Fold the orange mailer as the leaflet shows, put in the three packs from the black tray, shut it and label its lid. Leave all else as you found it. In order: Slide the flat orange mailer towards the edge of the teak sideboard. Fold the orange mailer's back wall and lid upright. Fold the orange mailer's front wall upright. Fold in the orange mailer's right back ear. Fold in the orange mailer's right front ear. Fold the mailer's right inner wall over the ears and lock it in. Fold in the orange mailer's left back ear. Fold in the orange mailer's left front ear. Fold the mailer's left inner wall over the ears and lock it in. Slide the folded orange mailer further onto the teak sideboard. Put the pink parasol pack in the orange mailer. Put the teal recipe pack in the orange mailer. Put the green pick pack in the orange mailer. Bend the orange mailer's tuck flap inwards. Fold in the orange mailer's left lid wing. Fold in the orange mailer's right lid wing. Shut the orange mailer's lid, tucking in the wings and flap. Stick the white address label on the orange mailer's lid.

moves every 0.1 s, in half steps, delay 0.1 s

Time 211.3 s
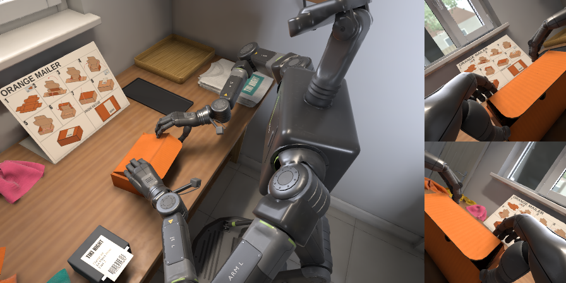C547 R479687425445580478420441489064t515506624i521584625m504585625r488586622l472588609e557645509 L465688383469580551557559443062t515492624i521414625m504414625r487414622l473412609e511649269

hold
hold
hold
Rt500501500i500500501
R500498504t500498500i500503501m500502500r500502500l500501500 L498498494t500502500i499501500m500498500r500498500l500499500
R504494514 L496494486
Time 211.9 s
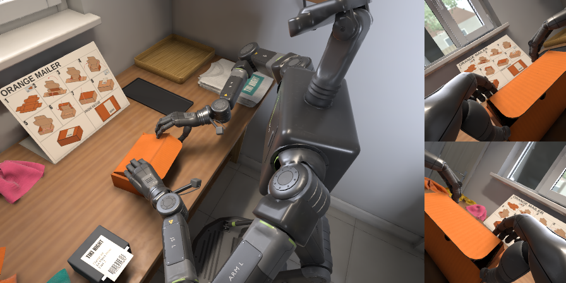C547 R479688426445580478420441489063t515508624i522586626m504586625r488586622l472588609e558645509 L465688383469580551557559443063t515492624i521414625m504414625r487414622l473412609e511649269

R506486526502502504500i499502500 L492486474498498504500t500502500l500499500
R508474536506506512500t499499500i499500499l500501500 L490474464496492512500i500500501l500499500
R507462544510510518500l501500500 L480464462492488514500
R503450542512514518500 L466460472486486508500
R490440528512514510500 L448460491480490496500i500501500
